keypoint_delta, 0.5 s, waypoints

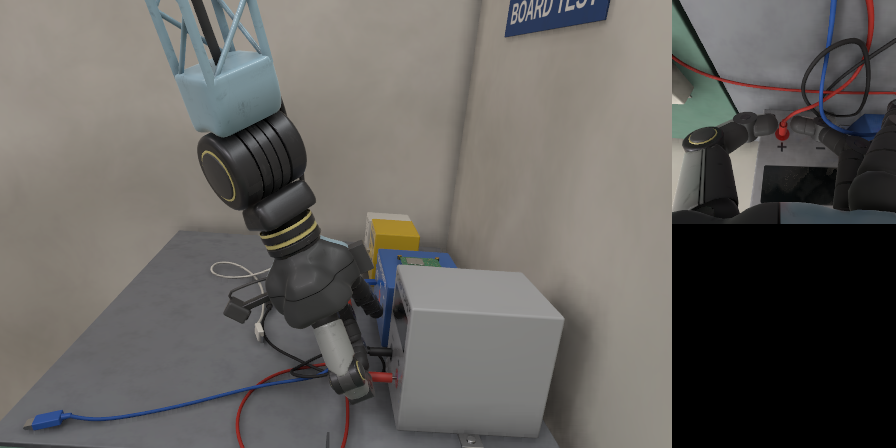R 56 335 510, 48 88 0, 0 0 100, 14, tips 0 -20 157, 30 125 157, 0 18 160, -30 125 157. Camera 378, 2 29 96, 100 -7 0

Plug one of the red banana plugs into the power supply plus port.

R490513494522487518522483509t500500500i500501499m500500500r500500500
